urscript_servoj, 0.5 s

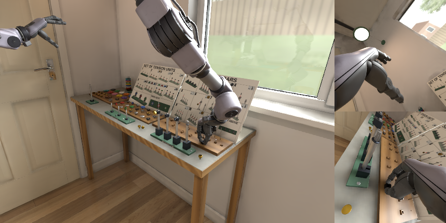R joints -7 37 55 93 -51 -96, 283 -493 29, 1 2 -100, 74 67 2, 1, tips 14 34 124, 21 57 125, 5 44 69, -11 40 60, -27 38 56. L joints -58 15 135 1 28 -1, 288 257 449, 92 -15 -37, -34 20 -92, 96, tips 15 12 123, 26 -105 124, 5 -106 125, -16 -106 122, -40 -102 103. Torso joints 771. Base. Camera -446 -621 434, 87 35 -35, 38 -92 1
servoj([-0.1139, 0.6453, 0.9597, 1.6267, -0.8906, -1.6718]) # right
rq_move(252) # right
set_thumb([0.014, 0.034, 0.124]) # right
set_index([0.021, 0.057, 0.125]) # right
set_middle([0.005, 0.044, 0.069]) # right
set_ring([-0.011, 0.040, 0.060]) # right
set_little([-0.027, 0.038, 0.056]) # right
servoj([-1.0060, 0.2552, 2.3575, 0.0093, 0.4962, -0.0104]) # left
rq_move(0) # left
set_thumb([0.015, 0.012, 0.123]) # left
set_index([0.026, -0.105, 0.124]) # left
set_middle([0.005, -0.106, 0.125]) # left
set_ring([-0.016, -0.106, 0.122]) # left
set_little([-0.040, -0.102, 0.103]) # left
set_torso([0.771])
set_base([0.000, 0.000, 0.0000])

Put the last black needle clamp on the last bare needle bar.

servoj([-0.1675, 0.6674, 1.0669, 1.5967, -0.8833, -1.5590]) # right
rq_move(255) # right
set_thumb([0.016, 0.042, 0.122]) # right
set_index([0.020, 0.051, 0.122]) # right
set_middle([0.005, 0.044, 0.063]) # right
set_ring([-0.011, 0.042, 0.057]) # right
set_little([-0.027, 0.039, 0.053]) # right
servoj([-1.0064, 0.2543, 2.3571, 0.0079, 0.4968, -0.0093]) # left
set_base([0.000, 0.000, -0.0001])
